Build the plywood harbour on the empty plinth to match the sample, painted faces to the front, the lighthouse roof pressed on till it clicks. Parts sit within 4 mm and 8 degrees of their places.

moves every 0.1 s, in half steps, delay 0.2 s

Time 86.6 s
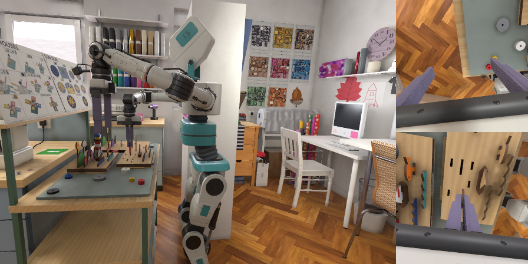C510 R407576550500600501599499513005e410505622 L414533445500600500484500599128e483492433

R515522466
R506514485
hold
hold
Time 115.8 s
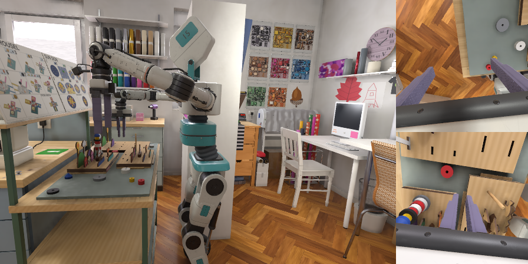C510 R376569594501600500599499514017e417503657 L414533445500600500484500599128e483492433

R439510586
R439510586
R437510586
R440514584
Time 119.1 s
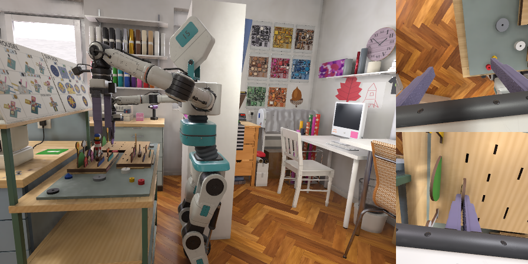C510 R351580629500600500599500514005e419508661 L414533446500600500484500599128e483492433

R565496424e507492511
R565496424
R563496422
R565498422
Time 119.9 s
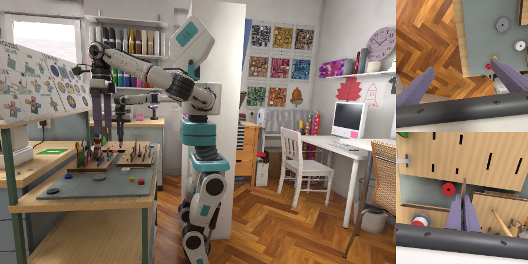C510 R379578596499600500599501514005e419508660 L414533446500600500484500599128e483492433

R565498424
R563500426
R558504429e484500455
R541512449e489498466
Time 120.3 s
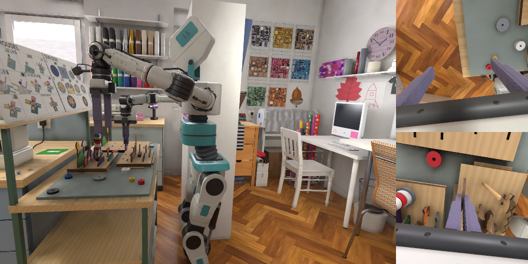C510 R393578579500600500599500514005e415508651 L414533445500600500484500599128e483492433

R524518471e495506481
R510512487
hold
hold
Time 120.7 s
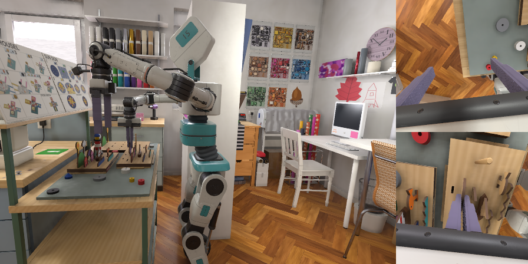C510 R400580571500600500599500514005e413509645 L414533446500600500484500599128e483492433

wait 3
R500504500
R500510500
R500512500
R500512500
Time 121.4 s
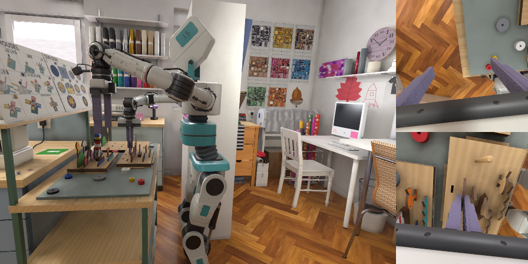C510 R400581571500600500599500514005e413509645 L414533445500600500484500599128e483492433

hold
hold
hold
R500510500
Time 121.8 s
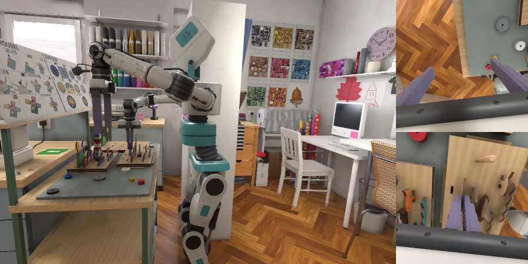C510 R399583571500600500599500514005e413510645 L414533445500600500484500599128e483492433

R500518500
R500516500
R500508500500500500510
hold
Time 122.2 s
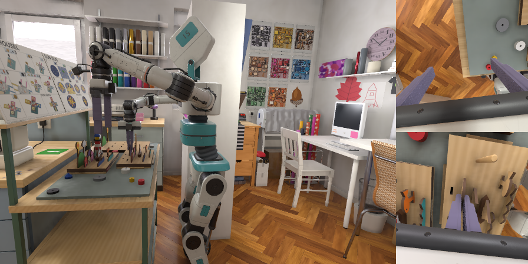C510 R399586571500600500599500514005e413511645 L414533445500600500484500599128e483492433

hold
hold
R500496500
R500472500
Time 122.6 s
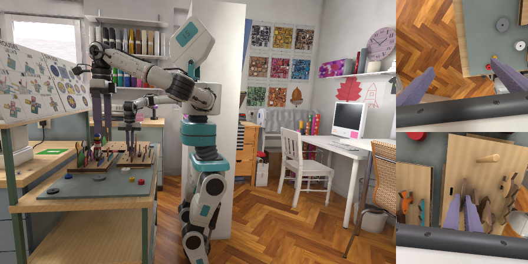C510 R399586571500600500599500514015e413512645 L414533445500600500484500599128e483492433

R500442500
R500420500
R499410504500500500509
R499410522500504500500
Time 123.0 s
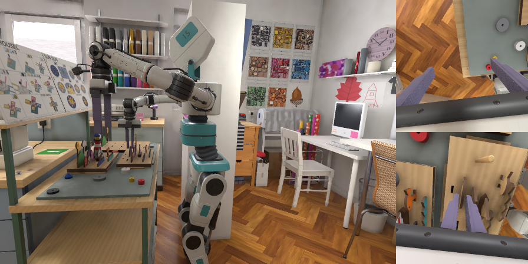C510 R399578571500600500599500514015e413506645 L414533445500600500484500599128e483492433

R498414544502508500500
R495422562502510502500
R494434572502512502500
R494462586502516502500
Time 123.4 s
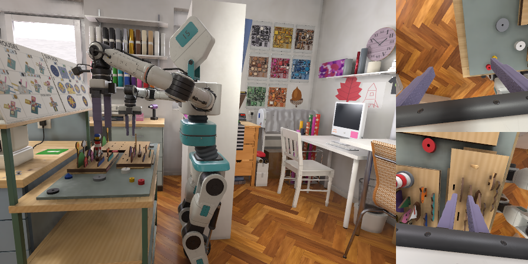C510 R399558578499600500600501510024e416498653 L414533445500600500484500599128e483492433

R492488598501518504500
R492500604501518504500
R494502604502518502500
R494504602502518502500e560502573
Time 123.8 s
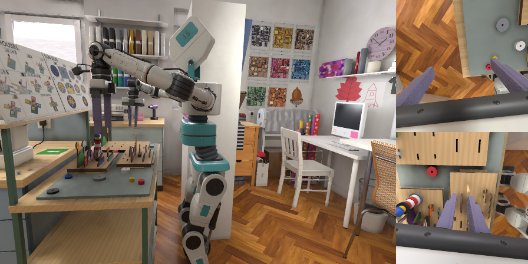C510 R398551598496600501600504498024e425497670 L414533445500600500484500599128e483492433

R492504602501518504500
R492502602501518504500
R495504596499518504500
R494504574500514502500
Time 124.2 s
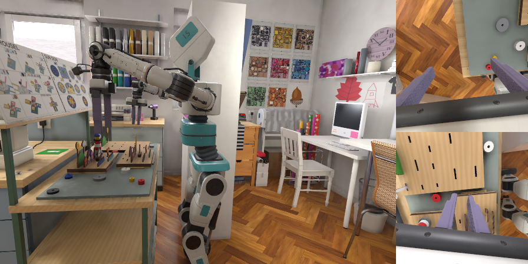C510 R396552621493600502598507484024e439499685 L414533445500600500484500599128e483492433

R495502548502508502500
R497500522
R499500506
hold
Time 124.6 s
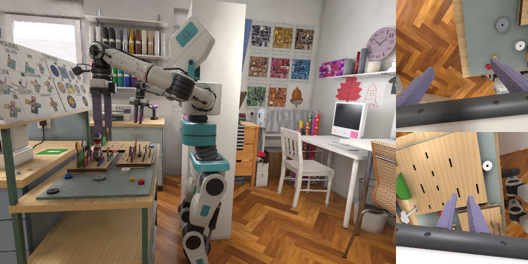C510 R395552635491600502596509475024e447500691 L414533446500600500484500599128e483492433

hold
hold
B500500508
B500500523
L502500498 B500500540
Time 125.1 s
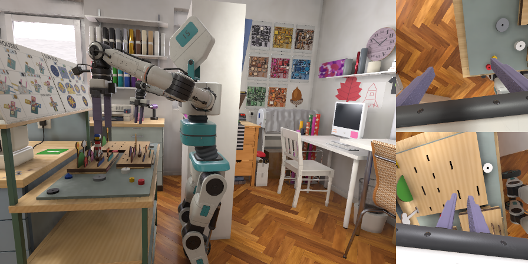C510 R394552634491600502597509476024e446500690 L415533445500600500483500599128e484492433

R501498496 L503500496 B500500553
L503500496 B500500562
B500500567
B500500567
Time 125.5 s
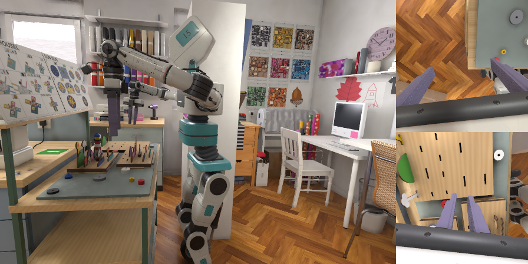C510 R386552616491600501599509491024e428500679 L435533432500600500468500595128e505492430

B500500562
B500500553
B500500541
L498500502 B500500526
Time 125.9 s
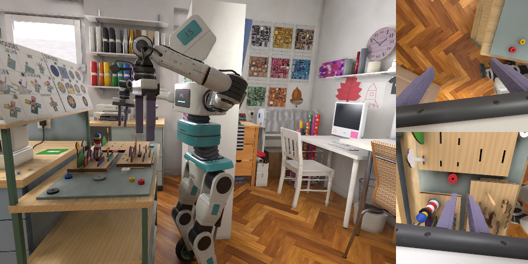C510 R379552591491600499599509510024e408500661 L462533420500600500451500587128e531492432

hold
R499502504 L496500501
L498500502
R500500500
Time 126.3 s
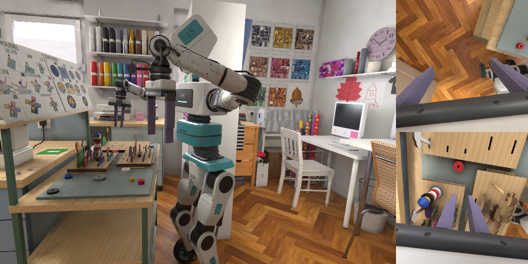C510 R378552585491600499599509514024e404500657 L469533418500600500447500585128e537492433

hold
hold
hold
R488506514
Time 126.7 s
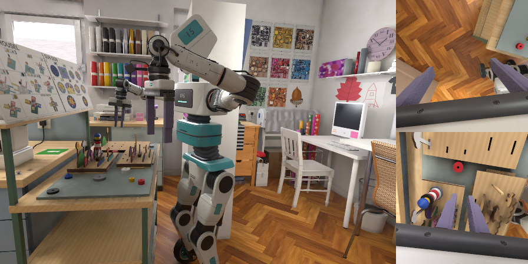C510 R378552585491600499599509514024e404500657 L468533418500600500447500585128e537492433

R474512529
R459518547
R447522561
R438526570
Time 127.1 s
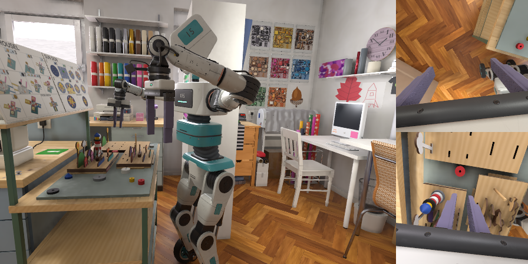C510 R372554591491600499599509514024e407501660 L469533418500600500447500585128e537492433

R435528572
R438526570
R438526570
R438526570
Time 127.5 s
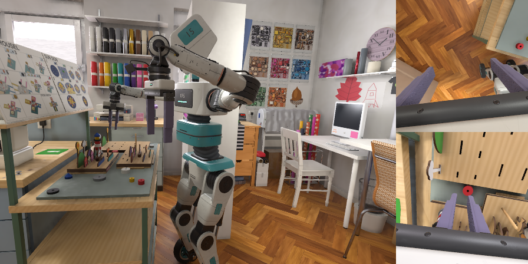C510 R359560607491600499599509514024e412503666 L469533418500600500447500585128e537492433

R437526572
R435526572
R436528570
R438528566
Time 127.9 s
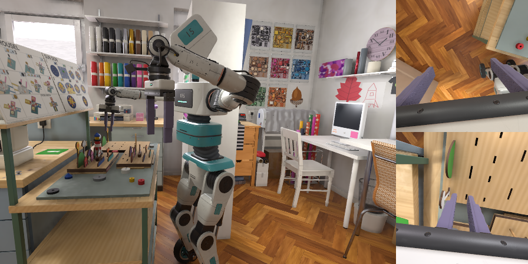C510 R345566623491600498599509514024e412504666 L469533418500600500447500585128e537492433

R445528561
R460528543
R477526523e491498493
R491516509
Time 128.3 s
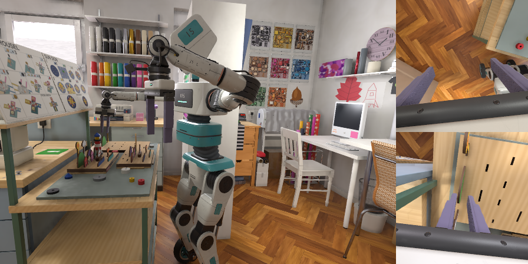C510 R333573636491600498599509514024e409506663 L468533418500600500447500585128e537492433

hold
R500500500
hold
hold
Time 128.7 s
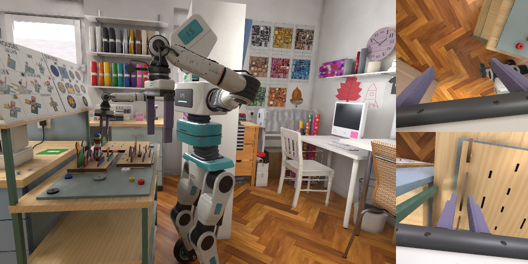C510 R332575637491600499599509514024e409505663 L469533418500600500447500585128e537492433

R500508500501500494500
R500522500502500486500
R500544498502500486500
R500560498501500492500
R500556500501500496500
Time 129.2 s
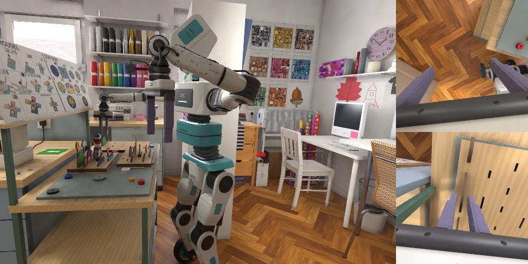C510 R332580637498600500599502514024e405507658 L468533418500600500447500585128e537492433

R500542502
R500524500
hold
hold
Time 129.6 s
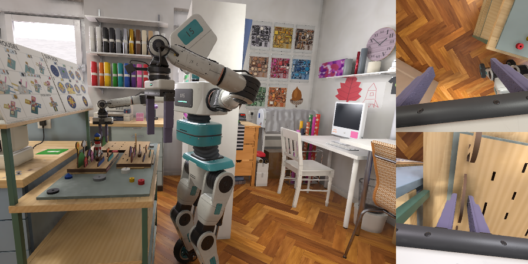C510 R332589637500600500599500514024e404509656 L468533418500600500447500585128e537492433

R500498500500500500476
hold
hold
hold
hold
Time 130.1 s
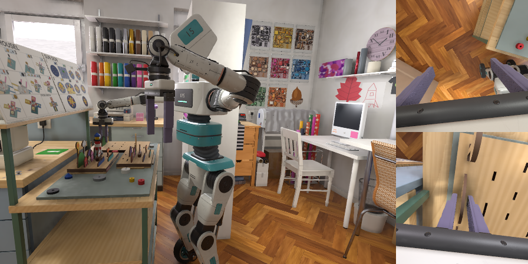C510 R332589637500600500599500514005e404509656 L469533418500600500447500585128e537492433

hold
R500496500
R500480500
R500462502
R500462500
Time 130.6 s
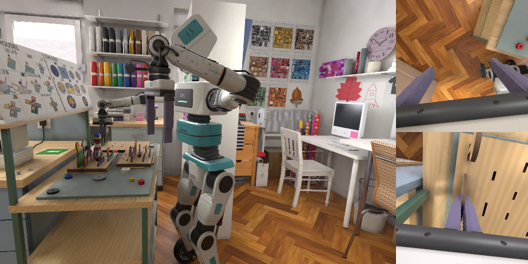C510 R332587637500600500599500514005e404509656 L468533418500600500447500585128e537492433

R505470495
R528480472
R554488445
R570492429
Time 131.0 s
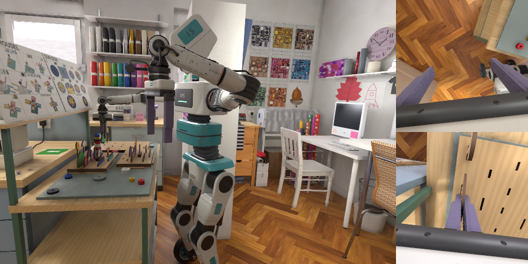C510 R335581634500600500599500514005e406507659 L468533418500600500447500585128e537492433

R575492426
R577492424
R578492422
R578492422
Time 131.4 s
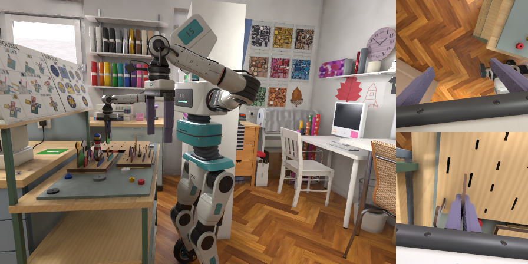C510 R350579618499600500599501515005e410506664 L469533418500600500447500585128e537492433

R578492422
R578492422e489494490
R576492422e482494481
R572492419e476500470
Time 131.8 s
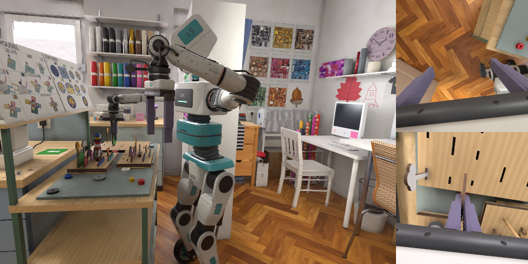C510 R367577601499600500599501514005e410506664 L468533418500600500447500585128e537492433

R568492417e469502461
R561492412e463500448
R555492409e458500436
R553492406
